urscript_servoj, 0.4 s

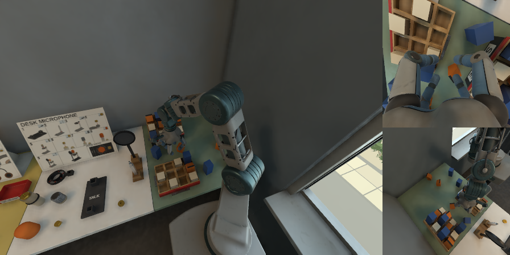R joints 35 -69 22 109 0 49 56, 505 110 130, 0 1 -100, 93 -37 0, 53, tips 0 -36 157, 36 0 157, 0 36 157, -36 0 157. Torso joints 587. Base. Camera 17 141 781, 67 -19 -72, -27 -96 0
servoj([0.6192, -1.2045, 0.3754, 1.8993, -0.0039, 0.8613, 0.9709])
rq_move(171)
set_thumb([0.000, -0.036, 0.157])
set_index([0.036, 0.000, 0.157])
set_middle([0.000, 0.036, 0.157])
set_ring([-0.036, 0.000, 0.157])
set_torso([0.587])
set_base([0.000, 0.000, 0.0000])

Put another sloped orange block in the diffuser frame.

servoj([0.6247, -1.0423, 0.4836, 1.7782, 0.0095, 0.8748, 1.0170])
